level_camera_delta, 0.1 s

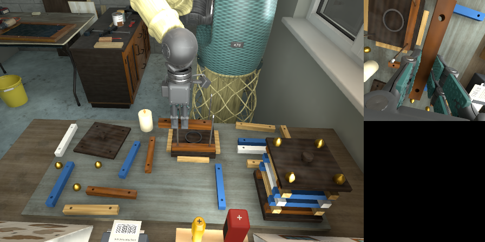R -5 455 512, 0 100 -1, -6 -1 -100, 21. Base. Camera 1514, 0 67 74, 100 0 0

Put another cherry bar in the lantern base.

R510479548501500500479 B500500500
